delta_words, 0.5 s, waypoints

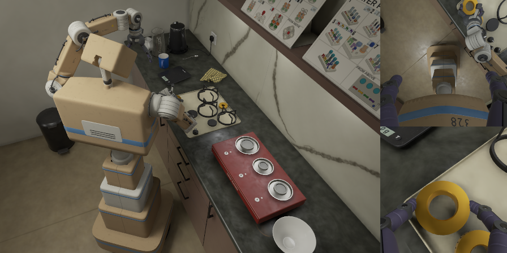R -63 1300 1528, 23 71 67, 94 1 -34, 75, tips 0 -48 146, 0 44 146. L -258 879 1370, 0 100 0, 97 0 -23, 126, tips 0 75 146, 0 -74 147. Base. Camera 1333, 2 72 70, 100 -3 0

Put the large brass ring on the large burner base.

R right 69 up 61 near 37 cw 7 close 15t500525497i500464492 L right 0 tipaway 0 B500500500
